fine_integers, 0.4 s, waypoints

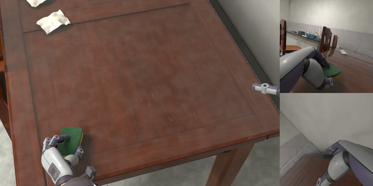R 442 -181 1053, 93 18 -31, 17 -98 -4, 106, tips 16 -12 136, 28 115 137, 6 116 138, -18 116 134. L 647 324 794, 63 -57 -54, -77 -57 -29, 37, tips 17 -22 137, 24 -71 138, 6 -80 139, -14 -75 134. Camera 77 416 1760, 53 -30 -79, -47 -88 2
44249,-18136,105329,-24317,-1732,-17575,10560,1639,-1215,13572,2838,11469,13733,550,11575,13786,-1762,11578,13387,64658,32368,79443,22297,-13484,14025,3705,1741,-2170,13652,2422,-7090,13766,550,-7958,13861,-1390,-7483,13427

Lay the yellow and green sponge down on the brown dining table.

44255,-18152,105326,-24315,-1734,-17575,10560,1639,-1214,13573,2838,11468,13733,550,11575,13786,-1762,11577,13388,61340,26556,79134,22144,-13605,13938,2223,1649,-2750,13577,2444,-7111,13754,550,-7411,13716,-1397,-7360,13322
